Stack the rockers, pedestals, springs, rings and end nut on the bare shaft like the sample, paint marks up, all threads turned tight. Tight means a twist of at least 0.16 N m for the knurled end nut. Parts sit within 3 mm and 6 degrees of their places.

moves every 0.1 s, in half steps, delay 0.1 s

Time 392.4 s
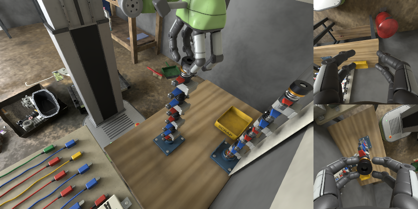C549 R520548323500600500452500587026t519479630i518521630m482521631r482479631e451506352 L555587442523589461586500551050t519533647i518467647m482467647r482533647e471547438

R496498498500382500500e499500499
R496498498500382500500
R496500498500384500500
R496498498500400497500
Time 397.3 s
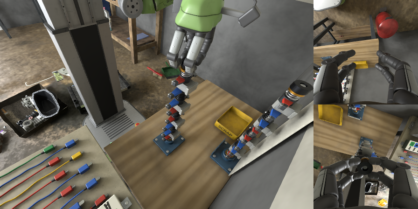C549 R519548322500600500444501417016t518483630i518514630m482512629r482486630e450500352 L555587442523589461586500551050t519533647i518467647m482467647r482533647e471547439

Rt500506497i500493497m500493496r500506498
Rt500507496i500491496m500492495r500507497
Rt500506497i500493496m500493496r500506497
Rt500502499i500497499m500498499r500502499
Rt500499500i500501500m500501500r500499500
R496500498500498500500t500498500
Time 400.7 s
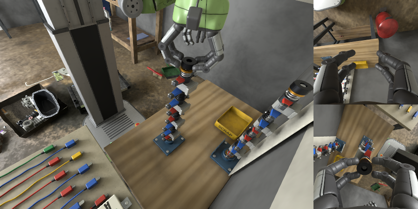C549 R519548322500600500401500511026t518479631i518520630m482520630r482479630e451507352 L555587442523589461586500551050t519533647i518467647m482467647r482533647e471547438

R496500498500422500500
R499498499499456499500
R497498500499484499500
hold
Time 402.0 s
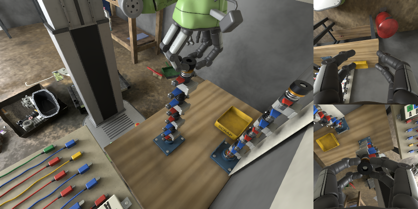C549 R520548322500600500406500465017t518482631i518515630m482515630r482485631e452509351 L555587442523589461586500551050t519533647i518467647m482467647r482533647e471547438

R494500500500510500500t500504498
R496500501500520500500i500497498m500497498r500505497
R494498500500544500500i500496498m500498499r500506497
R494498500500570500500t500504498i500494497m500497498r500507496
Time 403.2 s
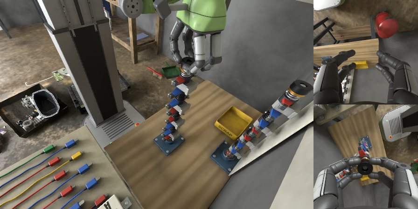C549 R520548323500600500471500596016t518483630i518514629m482512628r482485630e450500352 L555587442523589461586500551050t519533647i518467647m482467647r482533647e471547438

R496498501500620500500e503500497
R496498501500618500500e503500497
R496498501499618499500e501500499
R496498501499618499500e501500499
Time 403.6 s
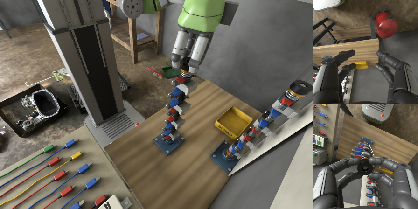C549 R520548322499600500552501585016t518483630i518514629m482512628r482485630e451501352 L555587442523589461586500551050t519533647i518467647m482467647r482533647e471548438

R496498501501618499500e503498497
R496498501501618499500e503500497
R496498501499618499500e501502499
R497498500499620499500e501500499
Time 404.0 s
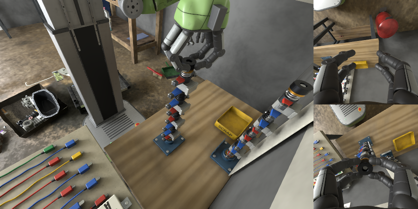C549 R520548322499600500600501507016t518483630i518515629m482512628r482485630e451501352 L555587442523589461586500551050t519533647i518467647m482467647r482533647e471548438

R497498500500618500500e501500499
R496498498500618500500e501502499
R494498500500618500500e499500499
R494498500499618499500e497500500
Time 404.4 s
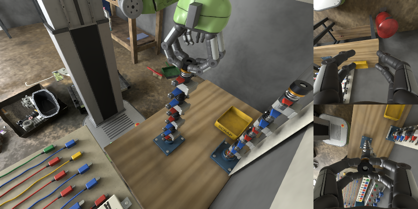C549 R520549322500600500571501429016t518483630i518515629m482512628r482485630e451501352 L555587442523589461586500551050t519533647i518467647m482467647r482533647e471548439

R494498500500616500500e500502500
R494498500500616500500e500500500
R494498500500616500500e500498500
R494498500500614500500e500502500
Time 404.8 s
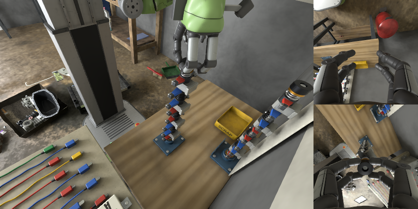C549 R520549322500600501506501400016t518483630i518515629m482512628r482485630e450501352 L555587442523589461586500551050t519533647i518467647m482467647r482533647e471548439

R494498500500600500500
R494498500500578500500e499494501
R494498500500544500500
hold
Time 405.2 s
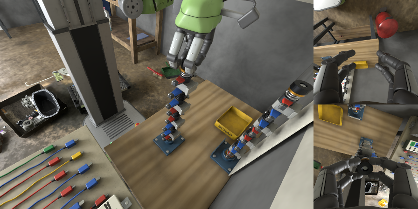C549 R520549322500600500443501418016t518483630i518515629m482512628r482485630e450500352 L555587442523589461586500551050t519533647i518467647m482467647r482533647e471548439

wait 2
Rt500503498i500495498m500496498r500505497
Rt500500501i500499500m500499500r500501500
R496498498500496500500t500499500i500501500m500501500r500499500
R496498498500490500500t500498500i500502500m500502500r500498500
R496498498500464500500t500497500i500503500m500503500r500497500
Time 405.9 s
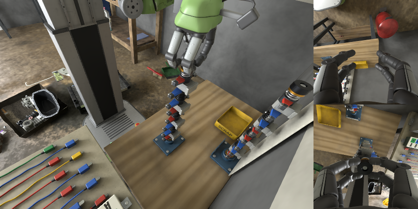C549 R519549322500600500443500418016t518482630i518514629m482512629r482485630e450500352 L555587442523589461586500551050t519533647i518467647m482467647r482533647e471548438

R497498500500434500500t500497500i500504500m500504500r500497500
R499500501500406500500t500497499r500497499
R500498500500390500500t500497499
R500498500500382500500t500499500m500503501r500498500
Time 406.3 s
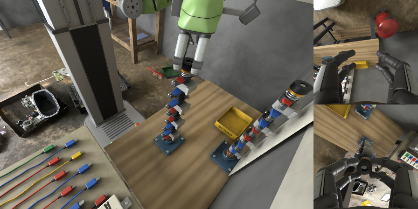C549 R520549322500600500491500400024t518478629i518519629m482516629r482481630e451503352 L555587442523589461586500551050t519533647i518467647m482467647r482533647e471548439

R499498501500382500500t500501501i500502501m500503501
R499500501500382500500m500503501r500499501
R499500501500382500500m500503501
R499498501500382500500i500501501m500502501e501504499
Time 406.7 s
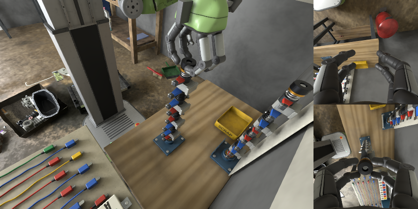C549 R520548322500600500570500428026t518478630i518520630m482519629r482479630e452506351 L555587442523589461586500551050t519533647i518467647m482467647r482533647e471548439

R497498503500382500500e500496500
R497498503500382500500
R497500503500382500500e503502497
R497498500500382500500e501498499
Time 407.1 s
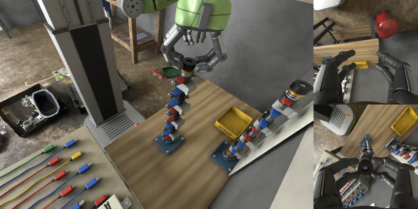C549 R520548322500600500600500495026t518479630i518521631m482521630r482479630e452507352 L555587442523589461586500551050t519533647i518467647m482467647r482533647e471547438

R496500501500382500500e501498499
R494500503500382500500e501500499
R496498501500382500500e500498500
R496498501500380500500e501500499
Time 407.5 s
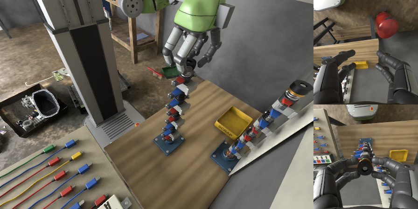C549 R520549323500600500570500571026t518479630i518521631m482521630r482479630e452507352 L555587442523589461586500551050t519533647i518467647m482467647r482533647e471547438

R496498501500380500500e501502499
R496498501500382500500e500500500
R494498500500382500500e499500499
R494498500500382500500e499500499
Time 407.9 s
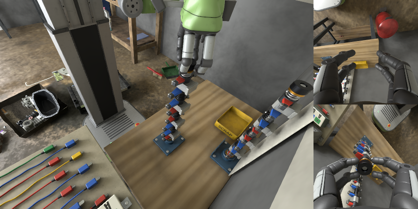C549 R520548323500600500492500600026t518479630i518521631m482521630r482479630e451507352 L555587442523589461586500551050t519533647i518467647m482467647r482533647e471547438

R494498500500382500500e499504499
R494498500500382500500e499502499
R496500498500382500500e499500499
R496498498499382499500
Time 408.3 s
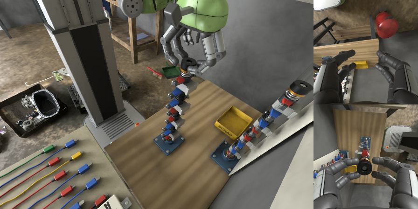C549 R519548323500600500420500560026t518479630i518521631m482521630r482479630e451507352 L555587442523589461586500551050t519533647i518467647m482467647r482533647e471547438

R496498498499384499500
R496500498500400500500
R497500500500422500500
R497498500500456500500
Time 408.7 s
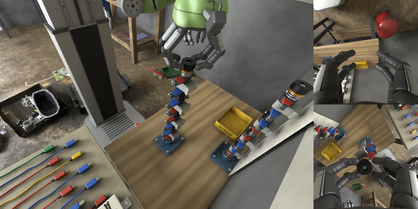C549 R519548322500600500401500484026t518479630i518521631m482521630r482479630e452510351 L555587442523589461586500551050t519533647i518467647m482467647r482533647e471547438

R497498500500484500500
hold
hold
hold
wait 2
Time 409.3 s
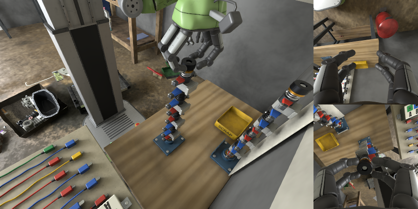C549 R519548322500600500406500465026t518479630i518521631m482521630r482479630e452510351 L555587442523589461586500551050t519533647i518467647m482467647r482533647e471547438

R496498501
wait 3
Rt500505500i500495500m500495500r500505500
hold
Rt500505500i500495500r500505500
R496500501500502500500t500499500i500495500m500495500r500505500
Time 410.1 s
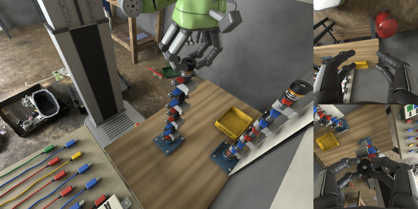C549 R519548322500600500406500465020t518481631i518517631m482517630r482483630e452510351 L555587442523589461586500551050t519533647i518467647m482467647r482533647e471547438

R494500500t500501499i500497499m500498499r500502499
R494500500500504500500t500504497i500494496m500494496r500506496
R494498500501510499500t500505497i500494496m500494496r500506496
R496498501500520500500t500506497r500507496
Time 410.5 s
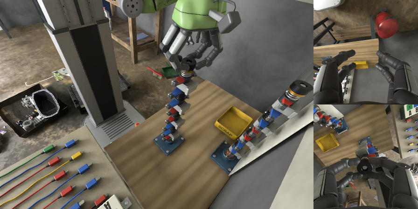C549 R519549322500600500405500468017t518481630i518514630m482511628r482486630e452510351 L555587442523589461586500551050t519533647i518467647m482467647r482533647e471547438

R494498500500544500500t500506497i500493496r500508496
R496498501500570500500t500507496i500491495m500496498r500509495
R496498501500594500500
R496498501500610500500
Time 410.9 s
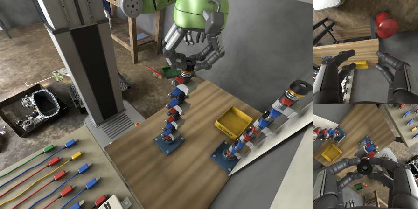C549 R520549323500600500400500504017t518482630i518515630m482511627r482486630e451509352 L555587442523589461586500551050t519533647i518467647m482467647r482533647e470547438

R496498501499616499500
R496498501499618499500
R494498503500618500500
R496498501500618500500e500484500
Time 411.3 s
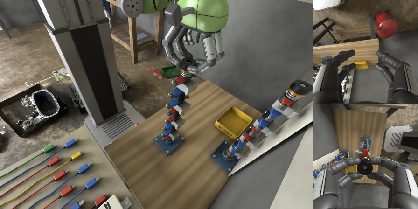C549 R520549323500600499435500576017t518482630i518514630m482510627r482486630e450504352 L555587442523589461586500551050t519533647i518467647m482467647r482533647e470547438

R494498500500618500500
R493496501500620500500e501494499
R493498501500618500500e503500497
R494498503499618499500e501502499
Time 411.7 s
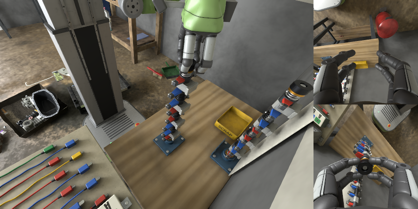C549 R520549322499600500524500597017t518482630i518515630m482511627r482486630e450501352 L555587442522589461586501551050t519533647i518467647m482467647r482533647e471547438

R493498501499618499500e501498499
R493496501501618499500e503500497
R494496503501618499500e503500497
R494498503500618500500e503502497
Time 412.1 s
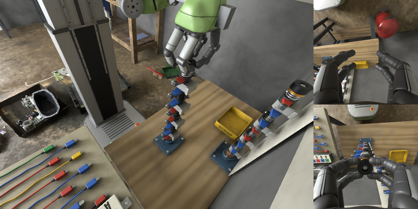C549 R520549322500600500588500547017t518482630i518515630m482511627r482486630e450501352 L555587442522589461586500551050t519533647i518467647m482467647r482533647e471547438

R494498503500620500500e503500497
R494496503500618500500e503502497
R496496501500618500500e501502499
R496498501499618499500e500498500
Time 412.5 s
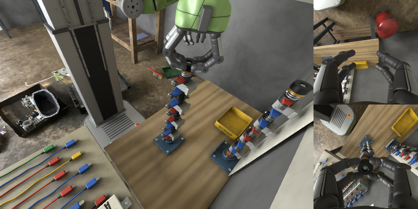C549 R520549322499600501597501476017t518482630i518515630m482511627r482487630e451501352 L555587442523589461586500551050t519533647i518467647m482467647r482533647e471548438

R496498501499618499500e500498500
R496498501500618500500e501502499
R496496501500616500500e501498499
R496496501500618500500e500498500
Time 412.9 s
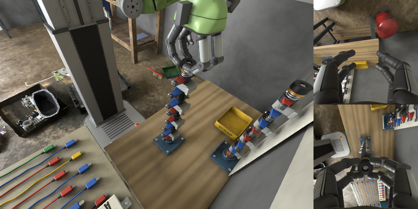C549 R520549322500600500536500407017t518482630i518515630m482511627r482487630e450501352 L555587442523589461586500551050t519533647i518467647m482467647r482533647e471548439

R496498501500618500500e500498500
R494496500500614500500e500498500
R494496500500598500500
R494496500500578500500e500502500 Le500498500
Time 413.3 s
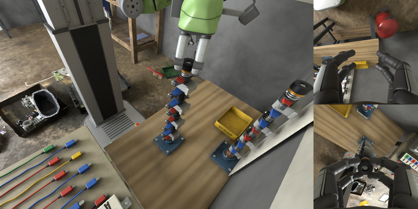C549 R520549322500600500466500406017t518482630i518515630m482511627r482487630e450501352 L555587442523589461586500551050t519533647i518467647m482467647r482533647e471547439

R494496500500544500500
hold
Rt500506497i500491495m500496499r500507495
Rt500507496i500490494m500495498r500508494
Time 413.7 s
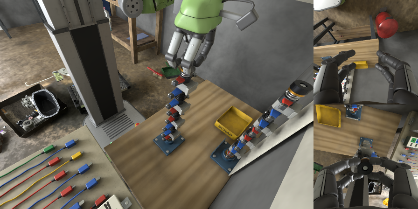C549 R519549322500600500442500419017t518482630i518515630m482511628r482486630e450501352 L555587442523589461586500551050t519533647i518467647m482467647r482533647e471547438

Rt500505497i500492496m500496498r500506496
Rt500502499i500497499m500499499r500502499
Rt500499500i500501500m500501500r500499500
R496498498500496500500t500499500i500502500m500502500
R496498498500490500500t500498500i500503500m500503500r500498500
R497498500500466500500t500497500i500503500m500503500r500497500
R497498500500436500500t500496499i500504500m500504500r500496499
R497498500500410500500
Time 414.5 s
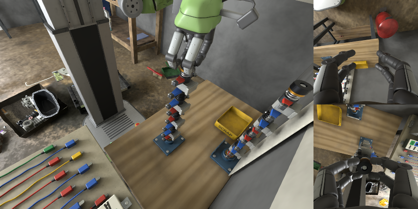C549 R519549322500600500456500410023t518479630i518518630m482514628r482483630e450502352 L555587442523589461586500551050t519533647i518467647m482467647r482533647e471547438

R499500501500396500500t500499500m500504501r500497500e507526496 Le500498500
R500500500500390500500t500501501m500504502
R500500500500388500500t500502501m500504502r500498501
R499498501501388499500m500503502e504502496
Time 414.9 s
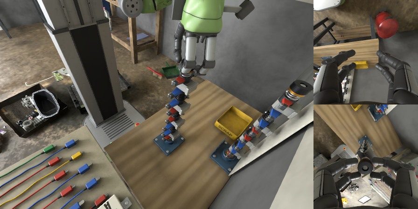C549 R520549322500600500519500402027t518477630i518520630m482518628r482480630e451506351 L555587442523589461586500551050t519533647i518467647m482467647r482533647e471547438

R499500501501388499500
R497498500500388500500i500501501e503500497
R497498500500388500500e504498499
R497498503500386500500e501494501 Le500506500
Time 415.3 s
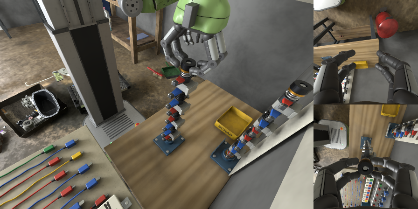C549 R520549322500600500589500455026t518479631i518521630m482520630r482479630e452507351 L555587442523589461586500551050t519533647i518467647m482467647r482533647e470546438

R497500503500386500500
R497500503500388500500e503502500
R499496501500388500500e501496499
R496500501500388500500e500496500
